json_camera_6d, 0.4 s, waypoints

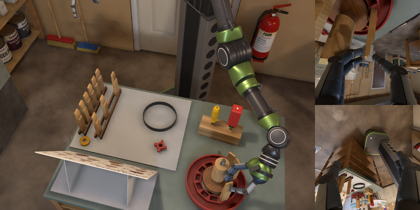R -395 -533 1662, 29 66 69, 67 -65 35, 126, tips 0 -75 146, 12 74 147, -12 74 147. L 266 283 1092, -73 51 46, 22 81 -54, 21, tips 0 19 145, 12 -18 147, -12 -18 146. Base. Camera 1233, 0 -60 -80
{"right": {"position": [-0.395, -0.533, 1.662], "rotation": [-0.680, -0.364, 0.636, 0.673, -0.654, 0.345], "gripper": 0.126, "thumb": [0.000, -0.075, 0.146], "index": [0.012, 0.074, 0.147], "middle": [-0.012, 0.074, 0.147]}, "left": {"position": [0.266, 0.283, 1.092], "rotation": [0.649, 0.293, 0.702, 0.224, 0.808, -0.545], "gripper": 0.021, "thumb": [0.000, 0.019, 0.145], "index": [0.012, -0.018, 0.147], "middle": [-0.012, -0.018, 0.146]}, "base": [0.000, 0.000, 0.000]}

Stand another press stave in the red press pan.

{"right": {"position": [-0.395, -0.533, 1.662], "rotation": [-0.680, -0.363, 0.637, 0.673, -0.654, 0.345], "gripper": 0.126, "thumb": [0.000, -0.075, 0.146], "index": [0.012, 0.074, 0.147], "middle": [-0.012, 0.074, 0.147]}, "left": {"position": [0.209, 0.270, 1.056], "rotation": [0.712, 0.374, 0.594, 0.049, 0.818, -0.574], "gripper": 0.026, "thumb": [0.000, 0.022, 0.145], "index": [0.012, -0.021, 0.147], "middle": [-0.012, -0.021, 0.146]}, "base": [0.000, 0.000, 0.000]}
